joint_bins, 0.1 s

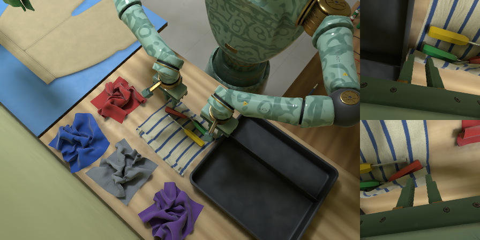R joints 108 14 -105 91 121 -90 103, 509 -17 54, -1 2 -100, -1 -100 -2, 24. L joints 112 39 -109 107 118 -90 93, 500 175 54, 0 1 -100, -1 -100 -1, 24. Torso joints 214. Base. Camera 856 304 933, -32 -26 -91, -65 76 1

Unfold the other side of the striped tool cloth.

127 128 128 128 127 128 128 55 127 128 128 128 127 129 128 55 128 128 128 128
